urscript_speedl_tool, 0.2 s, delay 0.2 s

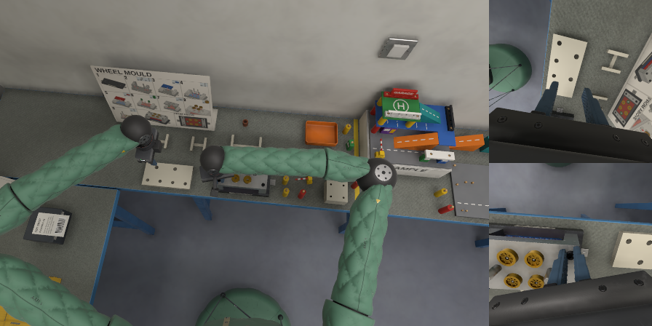R -94 1153 364, 0 100 0, -98 0 -20, 12. L -317 1076 429, 0 100 0, 10 0 99, 42. Base. Camera 1248, 0 94 35, 100 0 0

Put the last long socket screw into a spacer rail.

speedl(in_tool([-0.002, -0.003, 0.001, 0.02, -0.01, 2.07]), a=5) # right
rq_move(255) # right
speedl(in_tool([0.000, 0.000, 0.000, 0.00, 0.00, 0.00]), a=5) # left
rq_move(158) # left
set_base([0.000, 0.000, 0.00])
